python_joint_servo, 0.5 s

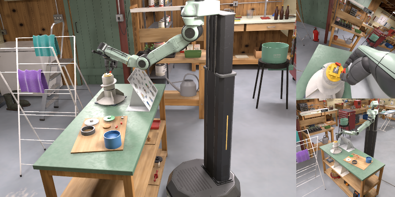R joints 40 52 59 -41 -103 91, 548 -566 272, 12 -17 -98, -76 -65 2, 11, tips 20 35 148, 21 76 150, 8 53 78, -13 50 70. Torso joints 704. Base. Camera 888 1737 982, -25 -89 -39, -95 30 -7
arm.servo_j([0.692, 0.913, 1.032, -0.713, -1.797, 1.592])
arm.gripper.move(0.011)
arm.move_thumb(0.020, 0.035, 0.148)
arm.move_index(0.021, 0.076, 0.150)
arm.move_middle(0.008, 0.053, 0.078)
arm.move_ring(-0.013, 0.050, 0.070)
torso.move(0.704)
base.move(0.000, 0.000, 0.000)

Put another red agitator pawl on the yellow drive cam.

arm.servo_j([0.693, 0.897, 1.031, -0.708, -1.777, 1.597])
arm.gripper.move(0.000)
arm.move_thumb(0.022, 0.041, 0.147)
arm.move_index(0.022, 0.071, 0.149)
arm.move_middle(0.008, 0.053, 0.079)
arm.move_ring(-0.013, 0.051, 0.070)
